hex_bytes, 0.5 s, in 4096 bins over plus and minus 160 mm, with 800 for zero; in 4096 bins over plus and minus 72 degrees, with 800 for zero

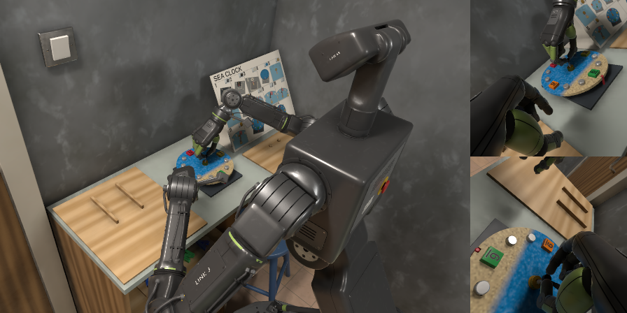R -30 796 1020, -7 100 6, -70 0 -71, 2, tips 18 33 107, 18 56 109, 7 43 67, -10 41 60, -21 40 54. L -51 765 811, 17 93 31, 31 25 -92, 15, tips 15 -26 124, 15 -68 125, 6 -43 74, -10 -41 66, -22 -39 60. Base. Camera 864, 6 61 79, 100 -9 0

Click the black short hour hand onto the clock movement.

8137FE8B2800800800FF2800800800800800800800800800800800800800800800800800800800800800D9A800800800800800800800800800800800800800800800800800800
